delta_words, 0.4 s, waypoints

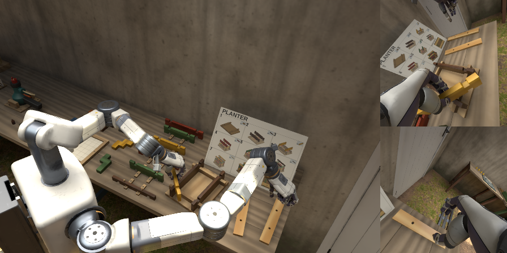R 382 999 757, 0 100 1, 88 0 -48, 54, tips 15 12 124, 24 81 125, 6 81 125, -10 40 66, -22 39 59. L -38 1017 874, 0 100 0, -97 0 -25, 8, tips 15 -34 124, 24 -57 125, 6 -58 125, -10 -42 56, -22 -42 51. Base. Camera 1994, 2 64 77, 100 -2 0

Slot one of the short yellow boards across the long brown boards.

R right 0 open 1t500500500i500500500m500500500l501500499 L right 35 down 1 near 18 ccw 27 close 8t503476490i497513495m499511494r500500500l501501501 B500500500
